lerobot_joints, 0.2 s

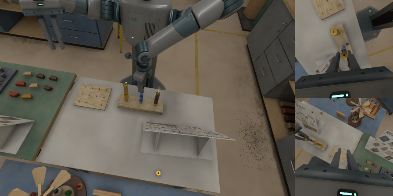R joints 124 57 -79 109 -71 101 38, 533 -303 1289, 37 13 -92, 34 -94 0, 25. L joints 136 13 -132 115 -53 53 148, 495 54 1037, 0 0 -100, -97 24 0, 33. Torso joints 684. Base. Camera 998 110 1756, -52 -2 -85, -15 99 7
{"right_j1.pos": 124.5, "right_j2.pos": 56.8, "right_j3.pos": -79.3, "right_j4.pos": 109.5, "right_j5.pos": -71.5, "right_j6.pos": 101.1, "right_j7.pos": 38.0, "right_grip.pos": 19, "left_j1.pos": 135.6, "left_j2.pos": 13.3, "left_j3.pos": -131.5, "left_j4.pos": 115.5, "left_j5.pos": -52.7, "left_j6.pos": 52.6, "left_j7.pos": 148.1, "left_grip.pos": 25, "t1.pos": 683.5, "forward.pos": 0.0, "left.pos": 0.0, "turn_left.pos": 0.0}

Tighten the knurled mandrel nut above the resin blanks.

{"right_j1.pos": 124.5, "right_j2.pos": 56.8, "right_j3.pos": -79.3, "right_j4.pos": 109.5, "right_j5.pos": -71.5, "right_j6.pos": 101.1, "right_j7.pos": 38.0, "right_grip.pos": 19, "left_j1.pos": 135.6, "left_j2.pos": 13.3, "left_j3.pos": -131.6, "left_j4.pos": 115.4, "left_j5.pos": -52.6, "left_j6.pos": 52.6, "left_j7.pos": 148.5, "left_grip.pos": 25, "t1.pos": 683.5, "forward.pos": -0.1, "left.pos": 0.0, "turn_left.pos": 0.0}
